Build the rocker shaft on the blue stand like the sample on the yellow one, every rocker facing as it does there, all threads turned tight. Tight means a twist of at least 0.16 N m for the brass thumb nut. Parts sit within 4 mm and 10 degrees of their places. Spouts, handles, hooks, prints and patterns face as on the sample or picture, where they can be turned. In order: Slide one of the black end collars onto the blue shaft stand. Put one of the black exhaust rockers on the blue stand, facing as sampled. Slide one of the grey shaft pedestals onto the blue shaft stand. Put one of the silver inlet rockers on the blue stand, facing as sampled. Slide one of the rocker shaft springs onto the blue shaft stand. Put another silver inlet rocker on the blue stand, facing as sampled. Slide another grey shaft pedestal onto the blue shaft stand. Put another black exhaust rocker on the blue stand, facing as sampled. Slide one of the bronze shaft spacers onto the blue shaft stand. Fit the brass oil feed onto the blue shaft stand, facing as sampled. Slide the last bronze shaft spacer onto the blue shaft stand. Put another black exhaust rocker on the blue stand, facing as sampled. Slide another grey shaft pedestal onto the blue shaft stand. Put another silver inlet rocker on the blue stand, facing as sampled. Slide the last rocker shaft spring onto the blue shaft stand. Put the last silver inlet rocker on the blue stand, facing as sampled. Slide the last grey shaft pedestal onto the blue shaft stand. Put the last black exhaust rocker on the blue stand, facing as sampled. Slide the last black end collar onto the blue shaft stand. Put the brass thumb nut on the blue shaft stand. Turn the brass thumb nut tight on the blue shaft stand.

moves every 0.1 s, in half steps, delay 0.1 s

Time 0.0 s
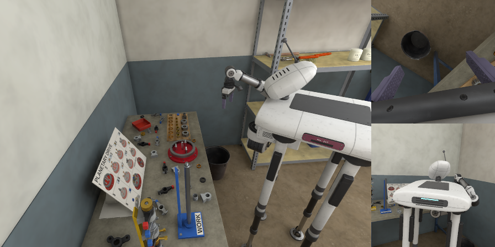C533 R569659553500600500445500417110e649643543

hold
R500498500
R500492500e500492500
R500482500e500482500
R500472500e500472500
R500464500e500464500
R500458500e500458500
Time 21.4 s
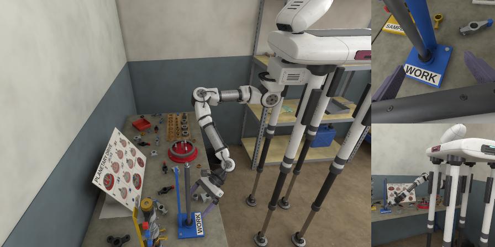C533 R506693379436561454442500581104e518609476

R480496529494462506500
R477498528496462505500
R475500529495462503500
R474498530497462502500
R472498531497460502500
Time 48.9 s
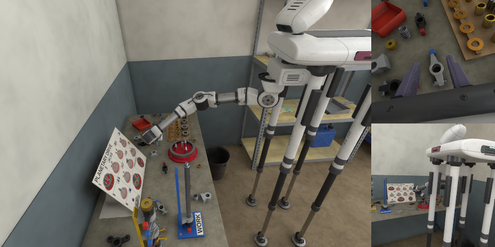C533 R446697516499558581600500502046e521627506

R500516512
R501530513
R501540513
R500540507500502500500
R499532503
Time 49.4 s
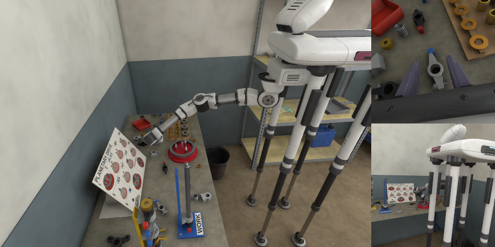C533 R446704519499558582600500501046e521632504

R500522500
R501514502
hold
hold
R499500498500500500473
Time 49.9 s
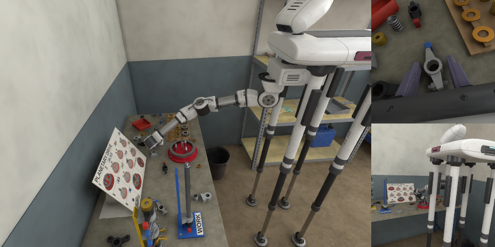C533 R446708519499558582600500501046e522635503

hold
hold
hold
hold
hold
hold
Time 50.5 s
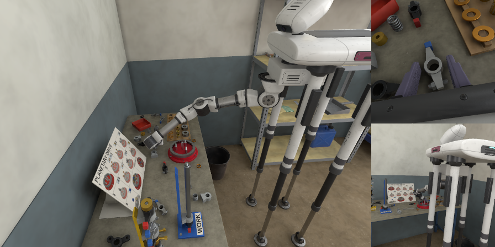C533 R446708519499558582600500501046e521635502

hold
hold
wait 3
R500490500
R500478500500498500500
R502460496500496500500
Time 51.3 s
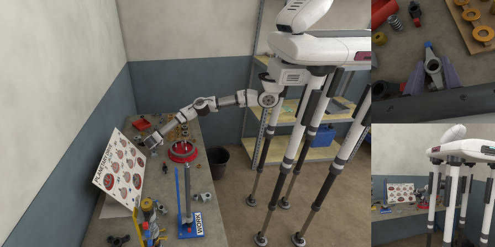C533 R446708519499558582600500501030e521634503

R506446487500490500500
R511438468500480500500
R518438452500470500500
R523442442500464500500
R525448441500462500500
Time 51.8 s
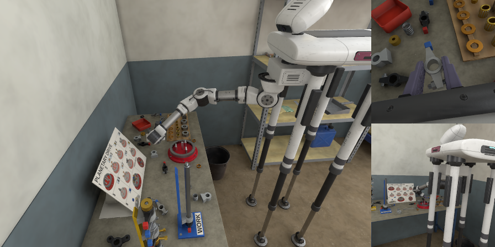C533 R448695512487558580599500515030e522622514

R525452441500462500500
R524456439502462499500
R523458437502462499500
R525460436500460500500
R526458438500460500500
